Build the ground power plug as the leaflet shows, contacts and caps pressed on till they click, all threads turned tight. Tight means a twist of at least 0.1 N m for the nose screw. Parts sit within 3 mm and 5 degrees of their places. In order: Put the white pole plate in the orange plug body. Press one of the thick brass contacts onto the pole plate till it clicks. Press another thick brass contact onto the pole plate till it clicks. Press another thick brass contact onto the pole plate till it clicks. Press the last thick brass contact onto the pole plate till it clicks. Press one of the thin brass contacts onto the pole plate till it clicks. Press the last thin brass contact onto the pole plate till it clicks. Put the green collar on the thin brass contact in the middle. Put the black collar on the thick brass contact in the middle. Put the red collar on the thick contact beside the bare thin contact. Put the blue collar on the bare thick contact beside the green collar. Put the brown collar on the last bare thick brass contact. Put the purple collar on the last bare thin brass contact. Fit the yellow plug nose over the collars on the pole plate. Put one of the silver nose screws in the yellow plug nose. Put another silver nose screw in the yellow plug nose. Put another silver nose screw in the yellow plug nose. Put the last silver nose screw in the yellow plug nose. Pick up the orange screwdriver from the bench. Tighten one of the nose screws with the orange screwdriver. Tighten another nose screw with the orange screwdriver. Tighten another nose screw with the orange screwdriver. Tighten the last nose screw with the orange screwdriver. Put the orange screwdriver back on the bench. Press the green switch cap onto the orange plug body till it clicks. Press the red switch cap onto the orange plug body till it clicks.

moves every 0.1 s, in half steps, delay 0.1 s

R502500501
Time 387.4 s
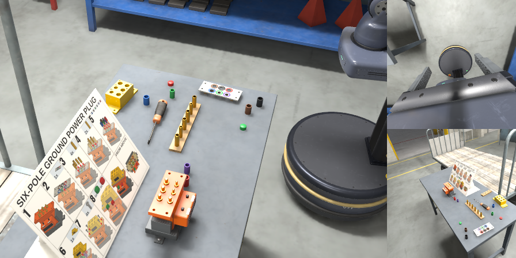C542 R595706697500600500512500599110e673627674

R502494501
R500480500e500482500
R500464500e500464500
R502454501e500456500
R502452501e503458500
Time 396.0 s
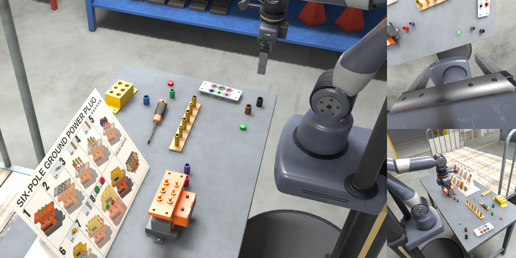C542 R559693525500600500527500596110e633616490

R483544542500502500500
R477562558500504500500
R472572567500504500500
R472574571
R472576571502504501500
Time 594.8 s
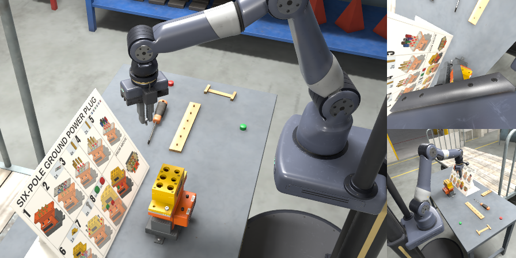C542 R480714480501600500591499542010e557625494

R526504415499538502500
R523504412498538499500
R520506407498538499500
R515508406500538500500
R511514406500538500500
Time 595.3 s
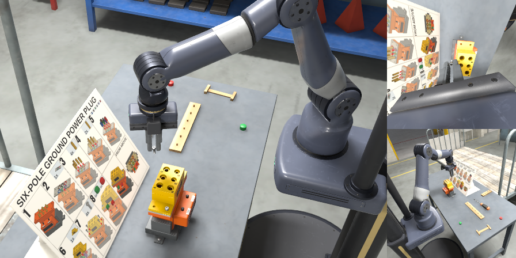C542 R486716456501600500600499508010e559625484

R507522410499536502500
R504530421499532502500
R503542440497524500500
R501560468498516499500
R500560493
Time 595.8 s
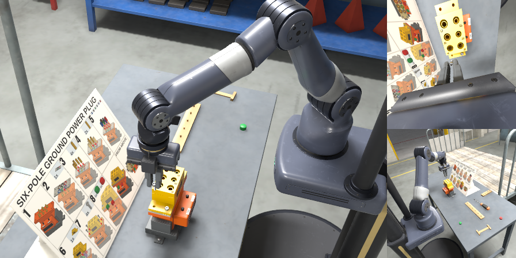C542 R487722434500600501598500479010e555632473

R502544507
R503522510
hold
hold
hold
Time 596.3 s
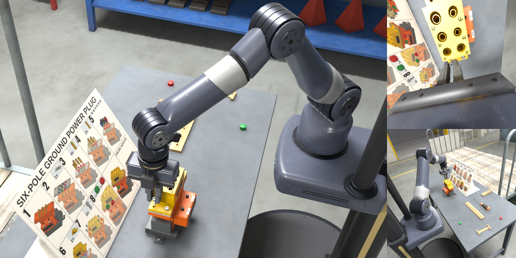C542 R487734433501600500597499474010e552635471

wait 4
R502506501
R500514500500502500500
R500516500
R500510503
R503506502
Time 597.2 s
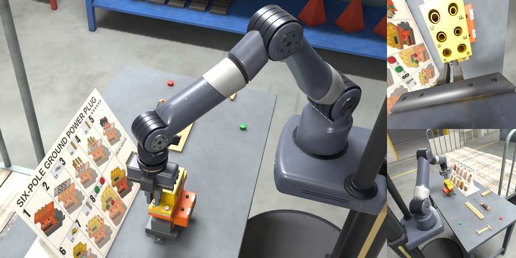C542 R487736433501600500596499473010e551636470

hold
R502498501
hold
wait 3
R502500504
hold
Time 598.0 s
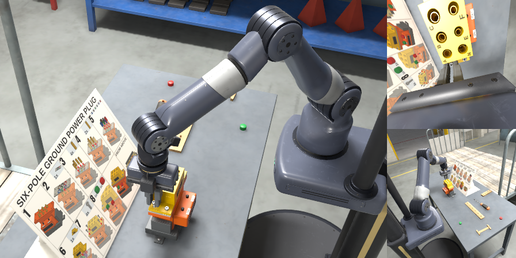C542 R487737433501600500596499473010e551637470

hold
R502498501
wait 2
R503498500
R501500498
R500502500
R502504501
R503504502
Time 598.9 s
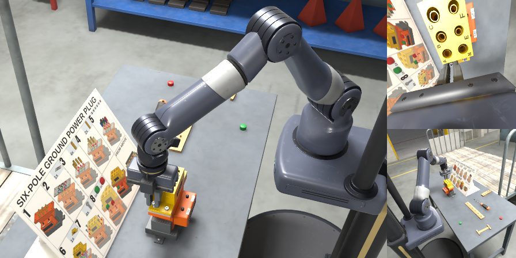C542 R487738432501600500596499473010e550637470

R502504501
hold
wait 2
R502498504
R502498507
R502498504
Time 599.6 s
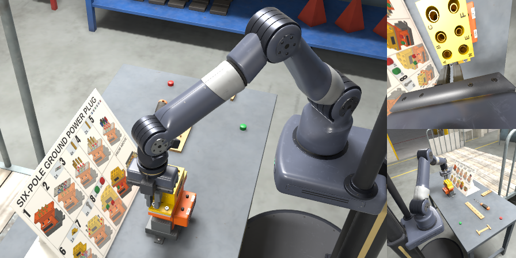C542 R487739433501600500596499473010e550637470

hold
R502502501
R502506501
hold
R502500501
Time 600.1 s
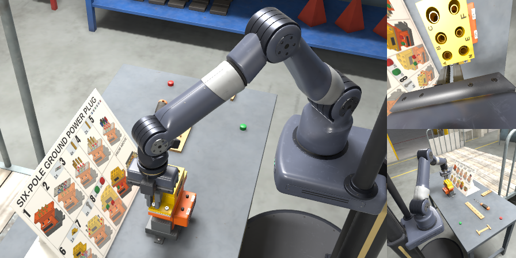C542 R487739433501600500596499473010e550637470

hold
hold
R502500501500500500508
hold
hold
hold
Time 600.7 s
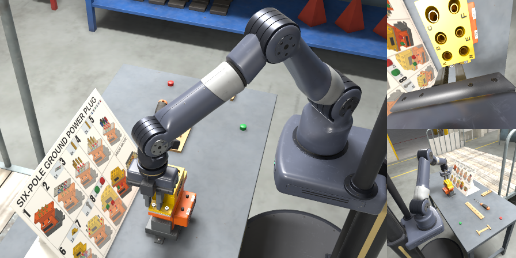C542 R487740433501600500596499473018e550638470

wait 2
R502484501
R503466502
R504438505499498502500
R505418514500496500507
R508422539500488500500
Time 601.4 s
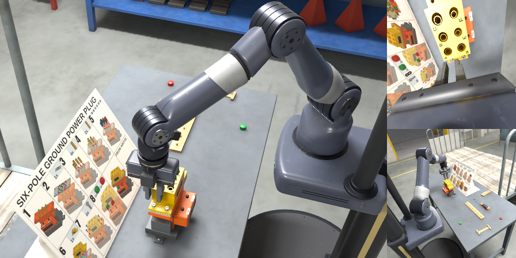C542 R487730433500600500597499474018e552635471

R511440566500480500500
R514460588500472500500
R515472601500466500500
R510484607500464500500
R503494607500462500500
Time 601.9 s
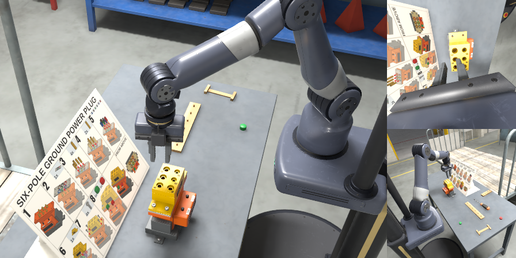C542 R490717454500600499600500498025e561625483

R493498602500462500500
R487498600502462501500
R482498597502462501500
R476498595500462500500
R470498590500462500500
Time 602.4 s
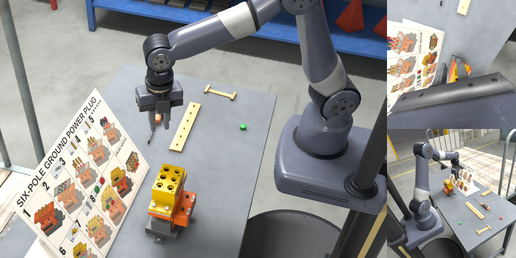C542 R487717482500600499594500533025e563621494

R464498585502460501500
R457498580502462501500
R451498578500462500500
R444498575500462500500
R437498570502462501500
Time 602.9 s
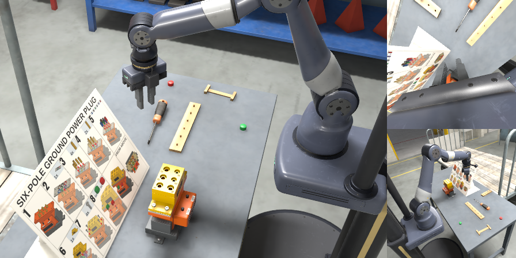C542 R476717504501600499576500565025e555625503

R431502566502462501500
R425504564500462500500
R417508560500462500500
R415514554502464501500
R422528544500468503500
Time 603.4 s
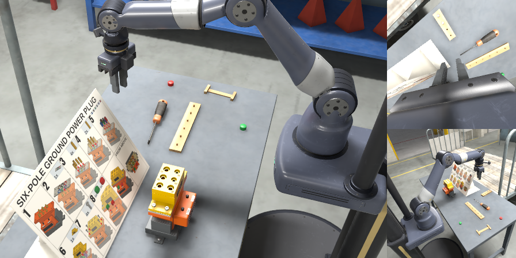C542 R455718522501600499548500588025e539640511

R434544535500474503500
R449568524502480501500
R462592517502486501500
R470602513499490502500
R473602512499492502500
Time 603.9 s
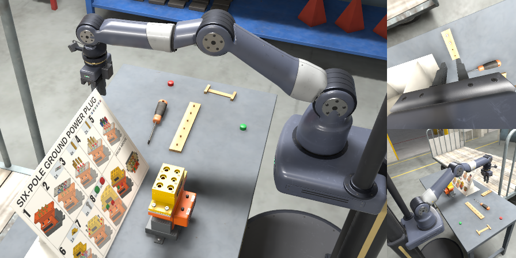C542 R440737530501600500530500596025e523665516

R477594510500492503500
R482580507502494501500
R489554504500496500500
R497536500
R502512501
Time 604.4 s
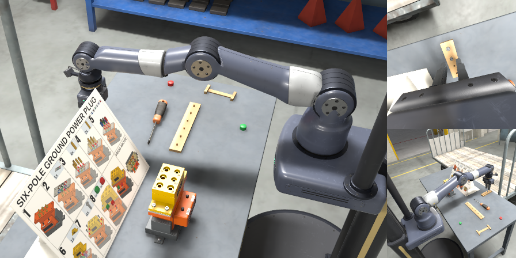C542 R435758532501600500524500597025e517687518

hold
R502498501
hold
hold
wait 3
R504512501
